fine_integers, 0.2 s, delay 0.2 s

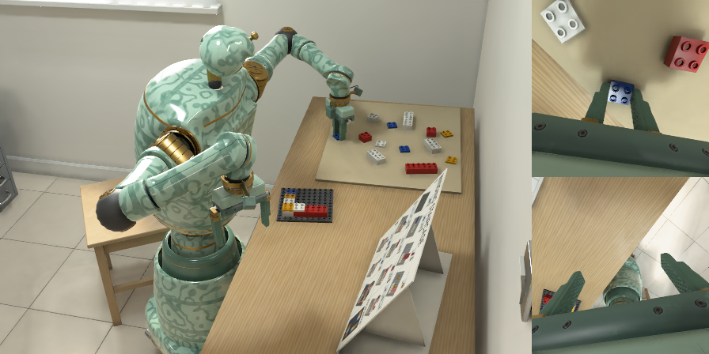R 404 -410 234, 1 0 -100, -55 -83 -1, 110. L 349 415 22, 0 1 -100, 76 -65 -1, 31. Base. Camera 971 -1417 1144, -37 74 -56, 91 42 -5
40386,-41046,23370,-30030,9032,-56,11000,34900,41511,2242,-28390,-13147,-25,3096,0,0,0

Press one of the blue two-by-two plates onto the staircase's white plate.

40394,-41052,23364,-30029,9031,-55,11000,35961,38986,5402,-28441,-13035,-37,1994,18,21,-5
